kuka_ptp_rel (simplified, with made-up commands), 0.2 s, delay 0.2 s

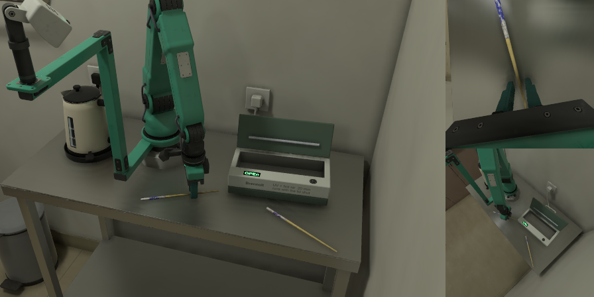R joints 46 14 145 24 107, 169 -173 14, -5 5 -100, -46 89 6, 22. Camera 532 -1130 852, -23 80 -56, 96 28 1

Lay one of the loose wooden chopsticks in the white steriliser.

GRIP(0.3)
